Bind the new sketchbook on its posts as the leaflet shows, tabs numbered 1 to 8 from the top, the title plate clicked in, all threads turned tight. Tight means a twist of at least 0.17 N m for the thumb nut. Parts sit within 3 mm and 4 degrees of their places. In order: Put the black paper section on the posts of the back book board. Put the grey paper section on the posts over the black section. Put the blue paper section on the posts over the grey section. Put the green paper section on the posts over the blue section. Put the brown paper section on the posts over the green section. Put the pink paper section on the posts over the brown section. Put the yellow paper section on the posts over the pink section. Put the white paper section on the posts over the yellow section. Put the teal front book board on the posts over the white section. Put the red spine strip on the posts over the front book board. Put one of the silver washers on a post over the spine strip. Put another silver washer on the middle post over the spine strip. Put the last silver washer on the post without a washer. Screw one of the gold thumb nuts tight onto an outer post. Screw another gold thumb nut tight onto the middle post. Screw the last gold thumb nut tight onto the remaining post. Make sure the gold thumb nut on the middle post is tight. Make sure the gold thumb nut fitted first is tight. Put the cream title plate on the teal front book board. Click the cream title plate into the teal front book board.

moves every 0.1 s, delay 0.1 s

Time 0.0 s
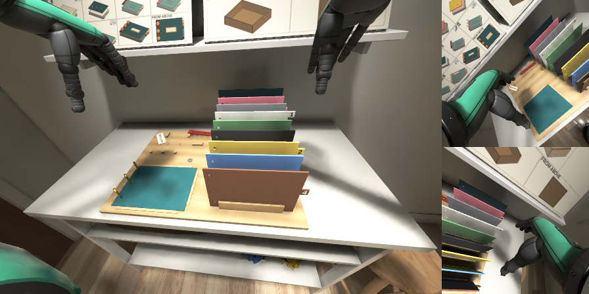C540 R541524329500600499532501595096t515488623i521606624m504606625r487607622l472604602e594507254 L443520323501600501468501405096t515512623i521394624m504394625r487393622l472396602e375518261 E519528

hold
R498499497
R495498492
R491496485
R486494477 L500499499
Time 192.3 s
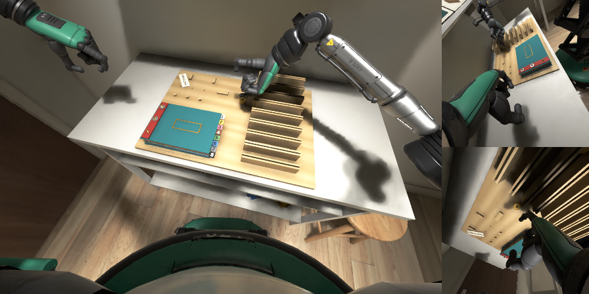C561 R506577355406526521524597491045t517521606i525622608m506540564r490538559l479538554e595558281 L407568351500600500400500497025t516481607i516426608m507457574r490460566l479461559e382537273 E501552

Ri499501502
Ri501509496
Ri502514492
Ri501511494
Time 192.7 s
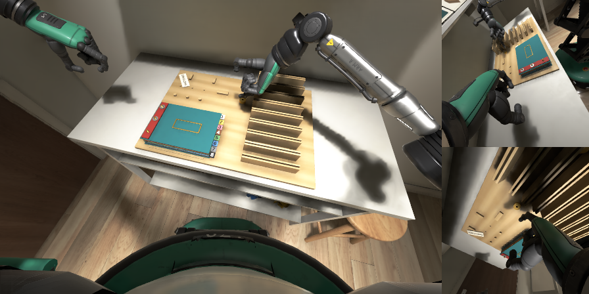C561 R506577355406526521524597491048t517521606i525628608m506540564r490538559l479538554e595558281 L407568351500600500400500497025t516481607i516426608m507457574r490460566l479461559e382537273 E501552

Ri501507496
Ri501506496
Ri501506495
Ri500506495
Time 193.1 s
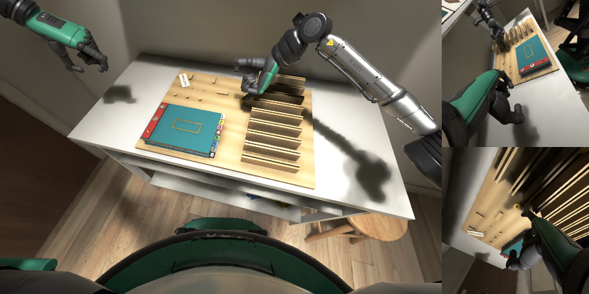C561 R506577355406526521524597491053t517521606i527638601m506540564r490538559l479538554e595558281 L407568351500600500400500497025t516481607i516426608m507457574r490460566l479461559e382537273 E501552

hold
hold
R501505500
R503511501
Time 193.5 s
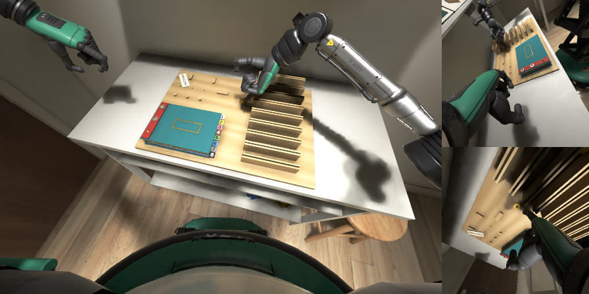C561 R506578355406526521524597491056t517521606i526643597m506540564r490538559l479538554e595558281 L407568351500600500400500497025t516481607i516426608m507457574r490460566l479461559e382537273 E501552

R503514503
R501512505
R498508508
R496503510
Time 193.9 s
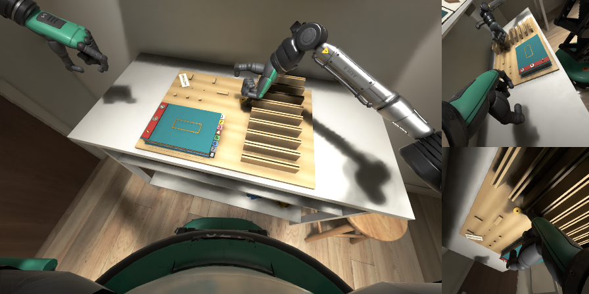C561 R507583357406525521524597491056t517521606i526643597m506540564r490538559l479538554e594559281 L407568351500600500400500497025t516481607i516426608m507457574r490460566l479461559e382537273 E501552

R495500512
R495499513i501501499
R496499514i503501499
R495499511
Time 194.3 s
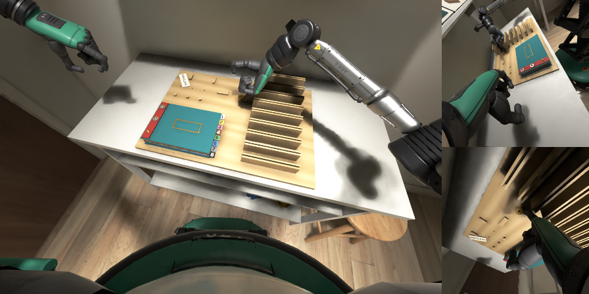C561 R505583361406526521524597491056t517521606i526644596m506540564r490538559l479538554e591559283 L407568351500600500400500497025t516481607i516426608m507457574r490460566l479461559e382537273 E501552

R496497505
R499494497i500499501
R503489488501500502500i499499501
R508485483502500506500
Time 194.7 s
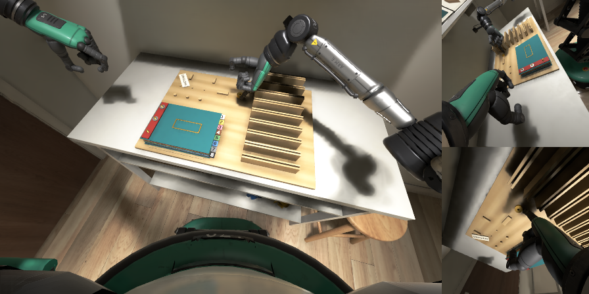C561 R504580362405525521523597491056t517521606i528643597m506540564r490538559l479538554e590558284 L407568350500600500400500497025t516481607i516426608m507457574r490460566l479461559e382537273 E501552

R513482484503500511500
R517480488504500516500
R519479490504500518500
R519478491504500518500
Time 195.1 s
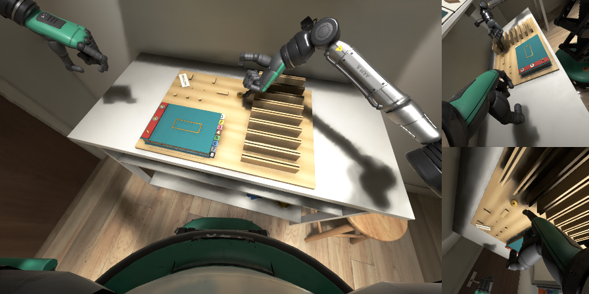C561 R510571356403504522503600496056t517521606i527643597m506540564r490538559l479538554e599561275 L407568351500600500400500497025t516481607i516426608m507457574r490460566l479461559e382537273 E501552

R522478490505500518500
R527480490505500518500
R535485491504499514500
R542490491502499510500
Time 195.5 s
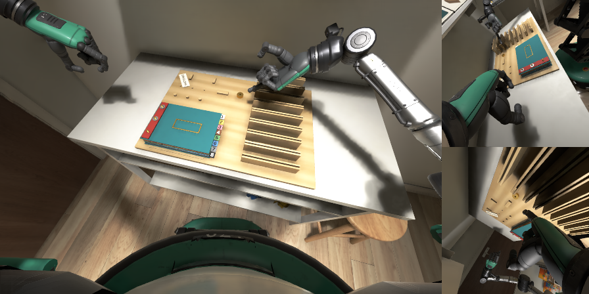C561 R522562352405480522480598502056t517521606i527643597m506540564r490538559l479538554e606564264 L407568351500600500400500497025t516481607i516426608m507457574r490460566l479461559e382537273 E501552

R544495491501500506500
R540499490501500503500
R530501492
R519501495
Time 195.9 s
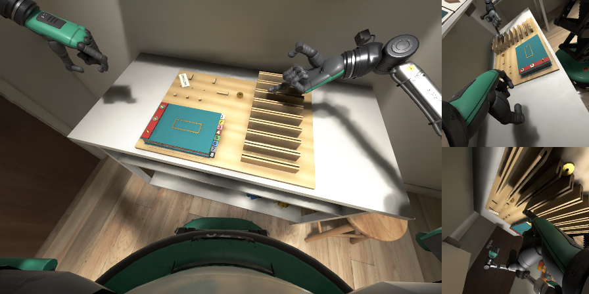C561 R538561349406474522474597504056t517521606i527643597m506540564r490538559l479538554e612561255 L407568351500600500400500497025t516481607i516426608m507457574r490460566l479461559e382537273 E501552

R508500498
R502500500
R500500500
hold
hold
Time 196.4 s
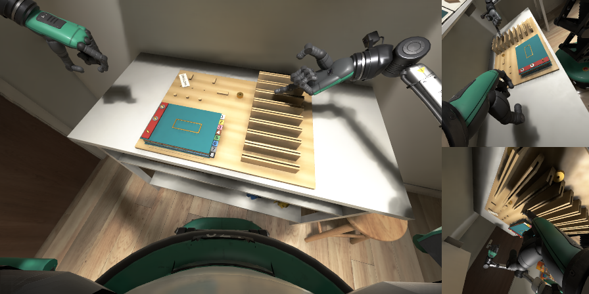C561 R541561348406474521474597503056t517521606i527643597m506540564r490538559l479538554e613561254 L407568351500600500400500497025t516481607i516426608m507457574r490460566l479461559e382537273 E501552

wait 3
R498503500500500499500
R496506501500499498500
R494510501499499495500
R494513502498500492500
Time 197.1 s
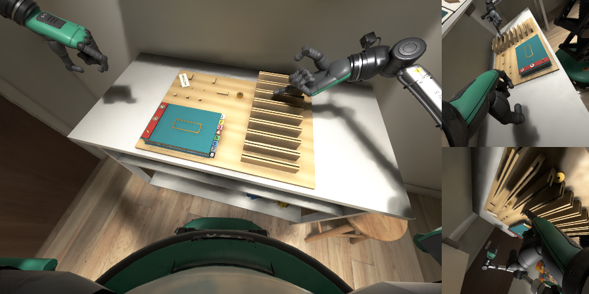C561 R540563348405476521476597503056t517521606i527643597m506540564r490538559l479538554e612561255 L407568351500600500400500497025t516481607i516426608m507457574r490460566l479461559e382537273 E501552

R493515502498500491500
R492515502498500491500
R492515502498500491500
R493515501498500491500
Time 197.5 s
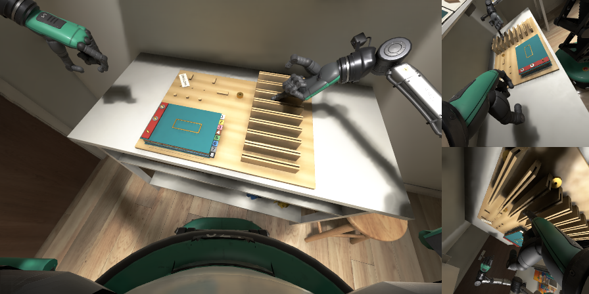C561 R536570349403489521489599500056t517521606i527643597m506540564r490538559l479538554e612561258 L407568351500600500400500497025t516481607i516426608m507457574r490460566l479461559e382537273 E501552

R494515501498500493500
R495514501499501494500
R496514501499501495500
R497513501499500495500
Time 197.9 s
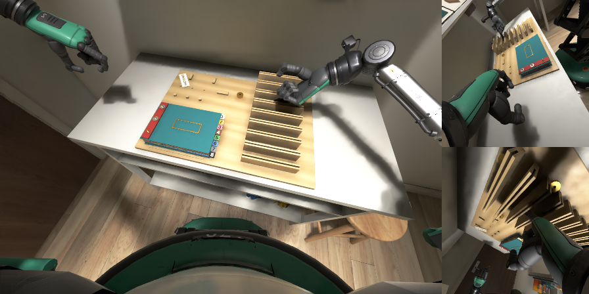C561 R534578350402500522500600498056t517521606i527643597m506540564r490538559l479538554e610561260 L407568351500600500400500497025t516481607i516426608m507457574r490460566l479461559e382537273 E501552

R498510501
R499508500
R499506499
R500504499
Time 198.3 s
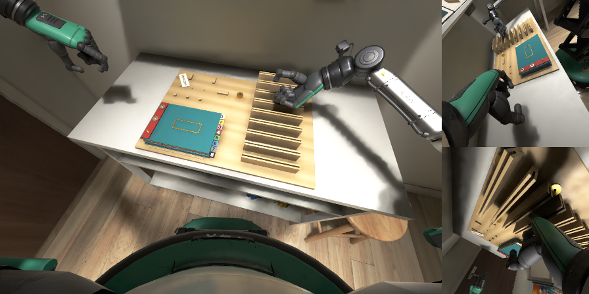C561 R533581350402503521502600498056t517521606i527643597m506540564r490538559l479538554e610561261 L407568351500600500400500497025t516481607i516426608m507457574r490460566l479461559e382537273 E501552

Ri500501499
R499503500499500500500i499502497
Ri499504495
Ri499505493 L500500500
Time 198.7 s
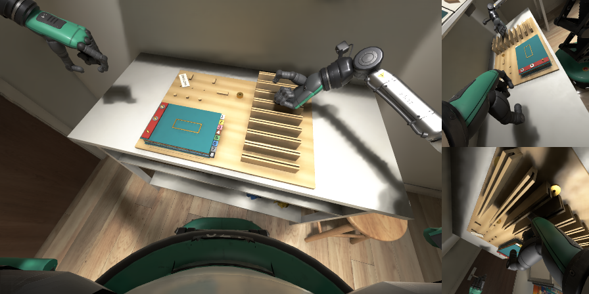C561 R533582350402504522503600497055t517521606i527642599m506540564r490538559l479538554e610561261 L407568351500600500400500497025t516481607i516426608m507457574r490460566l479461559e382537273 E501552

R498502500i499507492
R494502500i499506493
R490503502i499505494
R486504503i500505494
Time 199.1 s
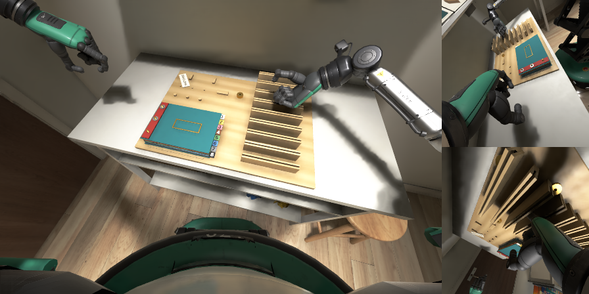C561 R532581351403505522504600498057t517521606i526645595m506540564r490538559l479538554e609561262 L407568351500600501400500497025t516481607i516426608m507457574r490460566l479461559e382537273 E501552

R482505503i501503497
R478506503i503499502
R477508504i505493509
R477508505i507493508
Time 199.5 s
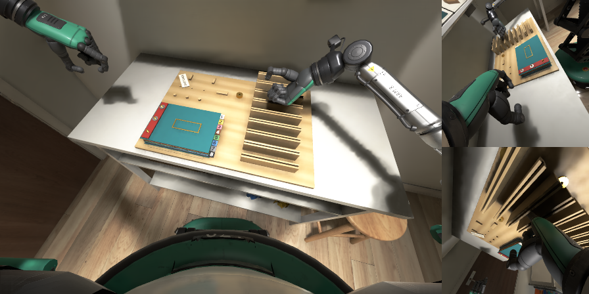C561 R526581353403508522508600497058t517521606i526647592m506540564r490538559l479538554e606562266 L407568351500600501400500497025t516481607i516426608m507457574r490460566l479461559e382537274 E501552

R477506505i507495506
R479503504i504497503
R481502503i499498501
R482502503i494503495
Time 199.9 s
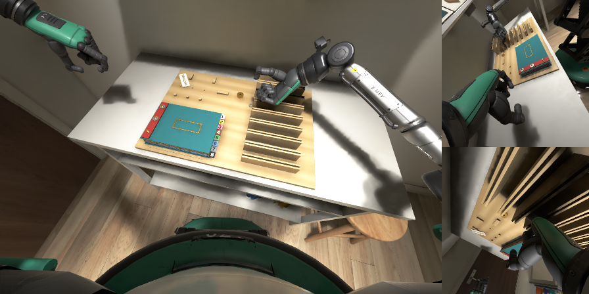C561 R518582354402505521505600497054t517521606i532640600m506540564r490538559l479538554e602564269 L407568350500600500400500497025t516481607i516426608m507457574r490460566l479461559e382537273 E501552

R483501504i489505492
R483500504i487508490
R483502503i488506493
R483502502i493501500
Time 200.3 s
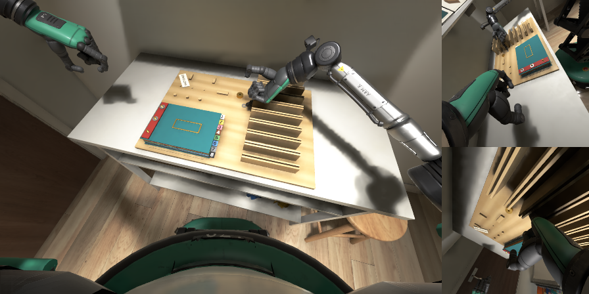C561 R512581356403505522504600498057t517521606i521646593m506540564r490538559l479538554e598565273 L407568351500600501400500497025t516481607i516426608m507457574r490460566l479461559e382537273 E501552

R485502501i500498504
R491496500i507494508
R500487499500500504500i514493508
R509478498502500508500i510496503
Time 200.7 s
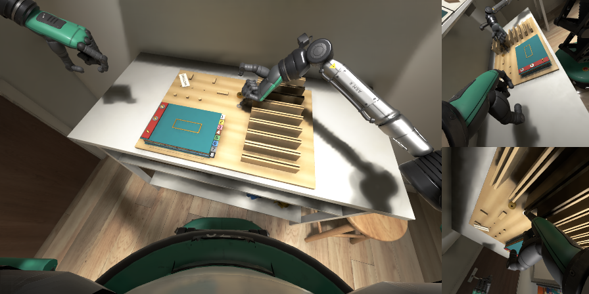C561 R509578356402504521503600497055t517521606i527641600m506540564r490538559l479538554e598565273 L407568350500600500400500497025t516481607i516426608m507457574r490460566l479461559e382537273 E501552

R514474496502500512500i501501498
R515472495503500513500i496504496
R516471496503500514500
R520472495503500513500i498501499
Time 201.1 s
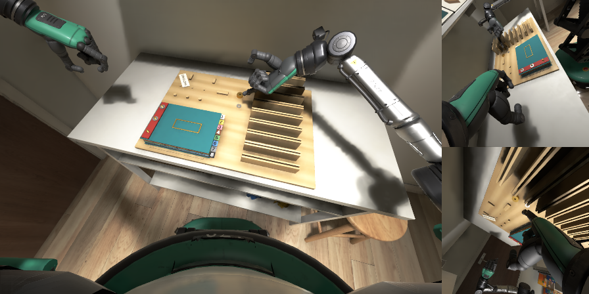C561 R515566354403485522485599501056t517521606i528643597m506540564r490538559l479538554e601565269 L407568350500600500400500497025t516481607i516426608m507457574r490460566l479461559e382537273 E501552

R527476493503500512500
R538486490
R548495487501499503500
R554500486
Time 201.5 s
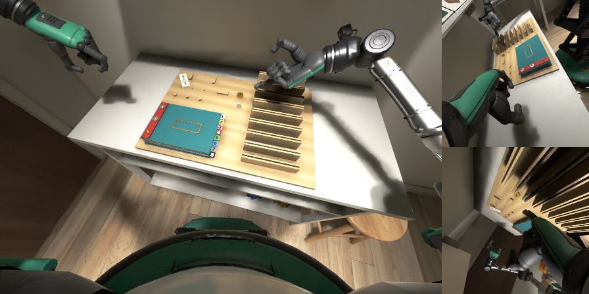C561 R530559351406475521475597504056t517521606i527643597m506540564r490538559l479538554e608564260 L407568350500600500400500497025t516481607i516426608m507457574r490460566l479461559e382537273 E501552

R555502486
R555502486e515491476
R554501487
R551502487
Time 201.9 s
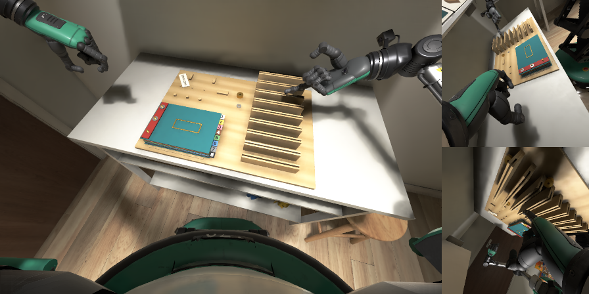C561 R553560345406474521474597504056t517521606i527643597m506540564r490538559l479538554e615560250 L407568350500600500400500497025t516481607i516426608m507457574r490460566l479461559e382537273 E501552

R546502488
R534502491
R522501495
R510500498
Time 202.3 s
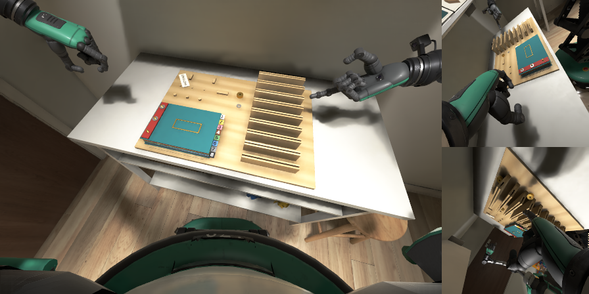C561 R568560341406474521474597504056t517521606i527643597m506540564r490538559l479538554e618556245 L407568350500600500400500497025t516481607i516426608m507457574r490460566l479461559e382537273 E501552

hold
hold
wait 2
R500501500
hold
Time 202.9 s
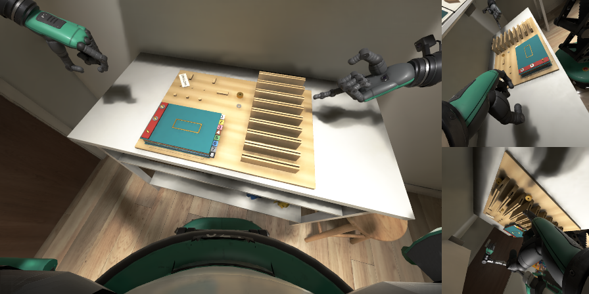C561 R569560341406474520474597504056t517521606i527643597m506540564r490538559l479538554e618556245 L407568350500600500400500497025t516481607i516426608m507457574r490460566l479461559e382537273 E501552

hold
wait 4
L504499500500499500500t501495500i501505500
L510499500500498500500
L523504501500495500500i501505500
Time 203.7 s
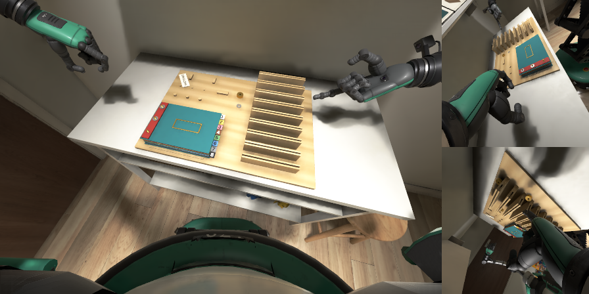C561 R569560341406474521474597504056t517521606i527643597m506540564r490538559l479538554e618556245 L409568351500600500400500496019t517478607i517429608m507457574r490460566l479461559e382537273 E501552

L535510501500493500500i500502500
L544514501500491500500
L548515502500490500500t500500499i500502499m500500499r500500499
L550516502500489500500i500501500m499500500r499500500
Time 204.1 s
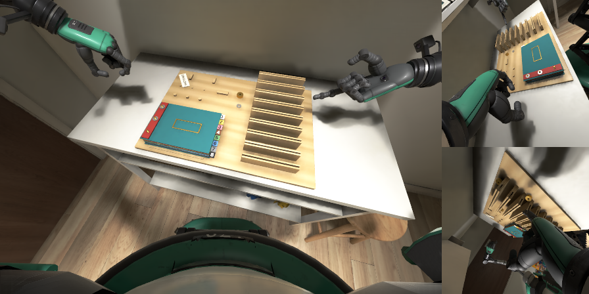C561 R569560341406474520474597504056t517521606i527643597m506540564r490538559l479538554e618556245 L426573352500600500401500484017t517476607i517432607m507457574r490460566l479461559e382540272 E501552

L550516502501489500500i500501500e504505504
L550515502501490499500t500499500i500499500m500500501r500500501
L550515503501490499500i500499500
L550516503500489499500
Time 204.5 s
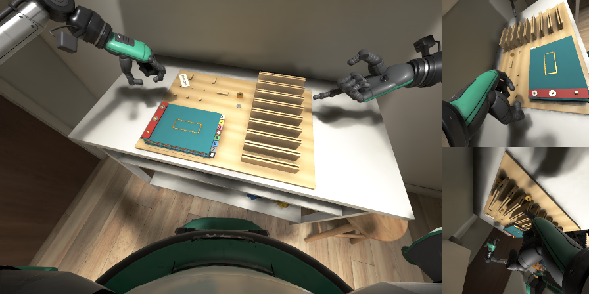C561 R569560341406474520474597504056t517521606i527643597m506540564r490538559l479538554e618556245 L447580353500600500405500469016t517475606i517432607m506457574r490460566l479461559e386543275 E501552

L550516502500489500500
L549516502501489500500
L549516502501489500500e518507516
L549515503501489500500e521506518
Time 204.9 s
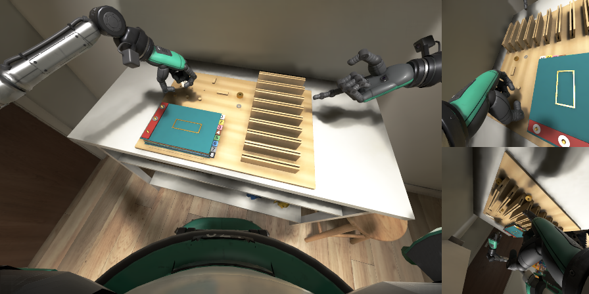C561 R569560341406474521474597504056t517521606i527643597m506540564r490538559l479538554e618556245 L468587354500600500411500454016t517475606i517431607m506457575r490460566l479461559e393547282 E501552

L550515503501490500500e524507518
L550515503500490499500
L549515503500489499500
L549516503501489500500
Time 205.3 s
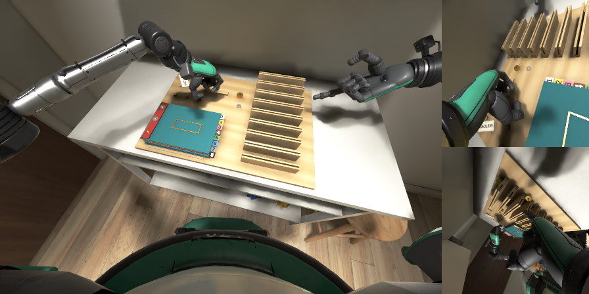C561 R569560341406474521474597504056t517521606i527643597m506540564r490538559l479538554e618556245 L489594356500600499419500441016t517475606i517431607m506457575r490460566l479461559e404551290 E501552

L549516503501489500500
L546514502501490500500
L539513502500491500500
L525512502500493500500
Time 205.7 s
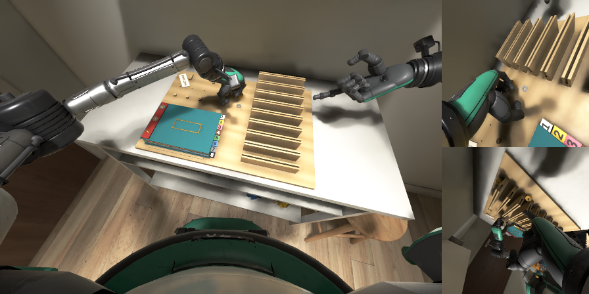C561 R569561341406474521474597504056t517521606i527643597m506540564r490538559l479538554e618556245 L509600357500600499428500430016t517475606i517431607m506457575r490460566l479461559e419555295 E501552

L512511501501496500500
L503507500501498500500
hold
hold
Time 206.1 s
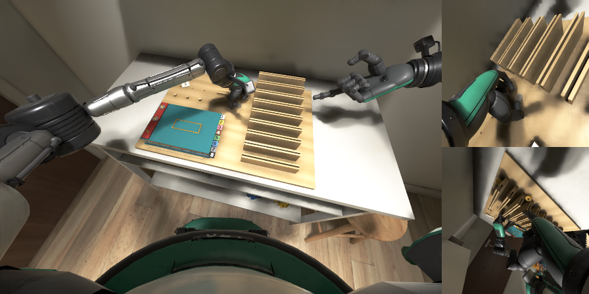C561 R569560341406474520474597504056t517521606i527643597m506540564r490538559l479538554e618556245 L512603357500600500431500427016t517475606i517431607m506457575r490460566l479461559e423556296 E501552

hold
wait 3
L500502500
L500505500e500499501
L500508500
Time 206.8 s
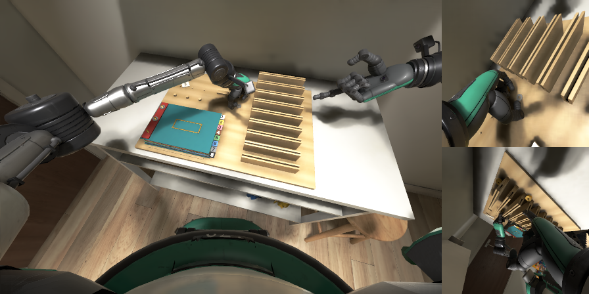C561 R569560341406474521474597504056t517521606i527643597m506540564r490538559l479538554e618556245 L512604357500600500431500427016t517475606i517431607m506457575r490460566l479461559e422556296 E501552

L500508500
L500508499
L500506500
L500503500
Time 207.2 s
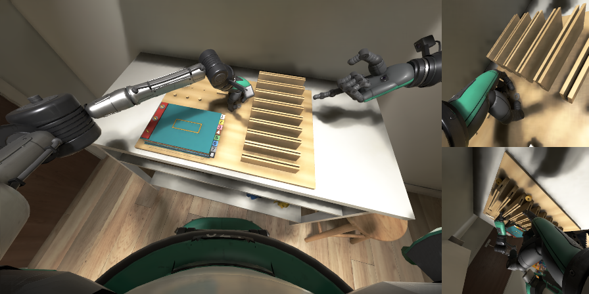C561 R569560341406474521474597504056t517521606i527643597m506540564r490538559l479538554e618556245 L512607357500600500431500427016t517475606i517431607m506457575r490460566l479461559e423557296 E501552

hold
Li500500501
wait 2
L500501500
L500502500
hold
Li499499501
hold
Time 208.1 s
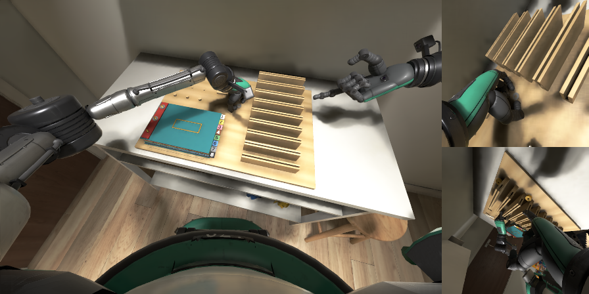C561 R569560341406474520474597504056t517521606i527643597m506540564r490538559l479538554e618556245 L512608358500600500431501427015t517475606i517432607m506457575r490460566l479461559e423557296 E501552

hold
Lt500495500i500504501
hold
Li500505500
Li501505500
Lt500499500i500505500
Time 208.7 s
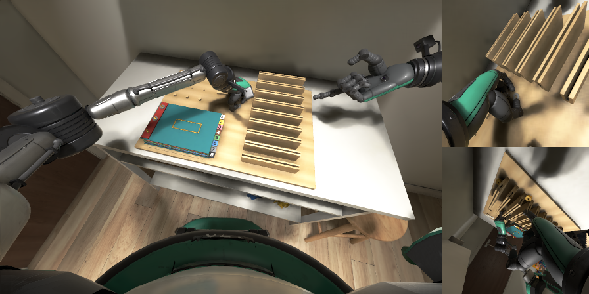C561 R569560341406474521474597504056t517521606i527643597m506540564r490538559l479538554e618556245 L512608358500600500431501427009t517470606i518436608m506457575r490460566l479461559e423557295 E501552

Lt500498500i500505500
Lt500497500i500505500
Lt500497500i500505500
Lt500497500i500505500
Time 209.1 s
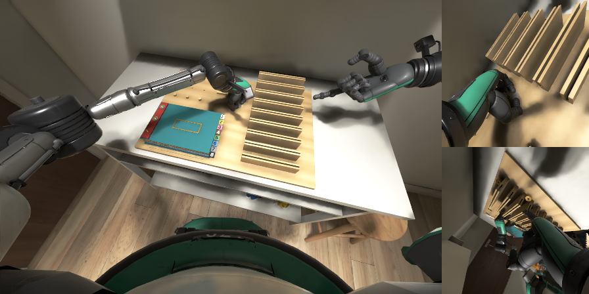C561 R569560341406474520474597504056t517521606i527643597m506540564r490538559l479538554e618556245 L512607358501600500431501427004t517467607i518440608m506457575r490460566l479461559e423557296 E501552

Lt500501500i500501500
Lt501498498i501503498m500500498r500499498l500500499
Li501504498m500500497r500500497l500500497
L499498499t501497498m500500497r500500497
L499492499m500500497r500500497l501500497
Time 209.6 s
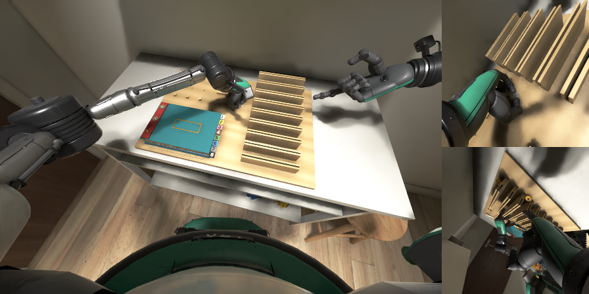C561 R569560341406474521474597504056t517521606i527643597m506540564r490538559l479538554e618556245 L512607357500600500431500427004t518467606i518440608m506457572r490460563l479461557e423557295 E501552

L491483496500502500500m500500497r500500497
L478476489500506500500m500500497r500500497l500499498
L465474483500509500500m500500497r500500497l500500498
L457475479500511500500
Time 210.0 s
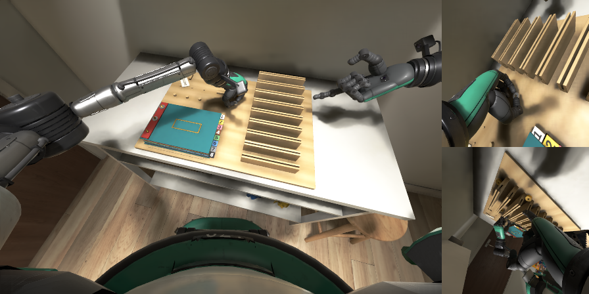C561 R569560341406474520474597504056t517521606i527643597m506540564r490538559l479538554e618556245 L504599353500600501426501432004t518467606i518440608m506457568r490460560l479460554e413554293 E501552

L452481477499512500500t499497499i500505498m500500497r500499498l500499498e454486479
L450487476499512500500
L449493475499512500500
L449498474499513500500m500499499r499499499
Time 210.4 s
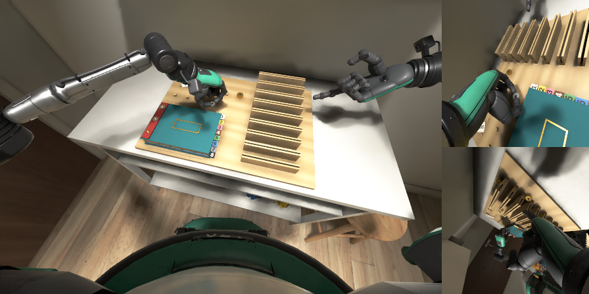C561 R569560341406474520474597504056t517521606i527643597m506540564r490538559l479538554e618556245 L484593343501600501416501446004t517468607i518440608m507457565r491459558l479459552e394549282 E501552

L449499474499513500500
L448500474499512500500
L448500474499512500500
L448499475499512500500
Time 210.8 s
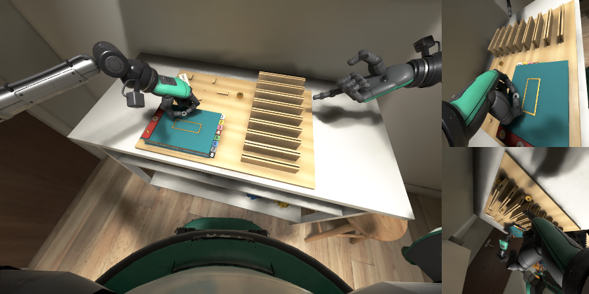C561 R569560341406474520474597504056t517521606i527643597m506540564r490538559l479538554e618556245 L462593332501600501408501461005t517468607i518440608m506456564r490458557l478459552e380544266 E501552

L450498476499512500500
L453498477499511501500
L463500482499509500500
L478505490499507500500
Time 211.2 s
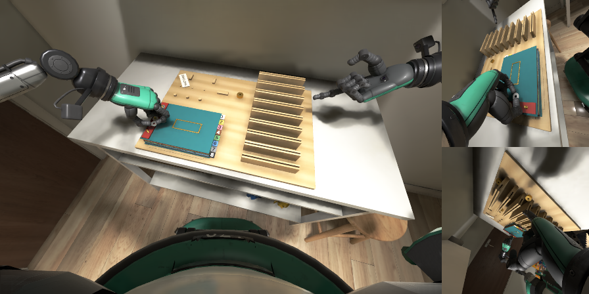C561 R569560341406474520474597504056t517521606i527643597m506540564r490538559l479538554e618556245 L445592324500600501403500475005t517468607i518440608m506456564r490458557l478459552e373538254 E501552

L490507496
hold
R500500500
hold
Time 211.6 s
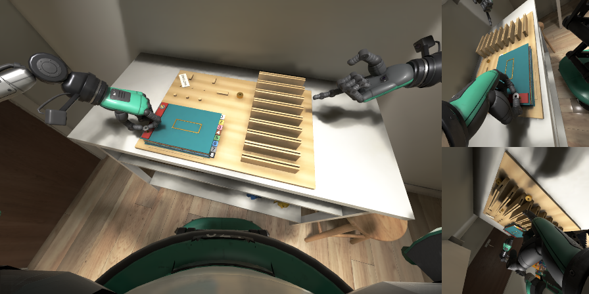C561 R569560341406474521474597504056t517521606i527643597m506540564r490538559l479538554e618556245 L441594322500600500402500479005t517468607i518440608m506456564r490458557l478459552e372536250 E501552

hold
hold
L499500500
hold
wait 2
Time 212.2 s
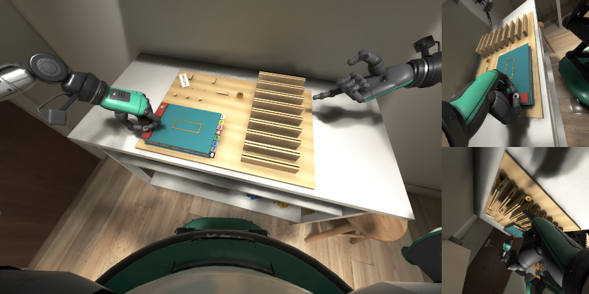C561 R569561341406474521474597504056t517521606i527643597m506540564r490538559l479538554e618556245 L441594322500600500402500479005t517468607i518440608m506456564r490458557l478459552e372536250 E501552

L500501499
L500503499
L500505499
L500505499
L500505500
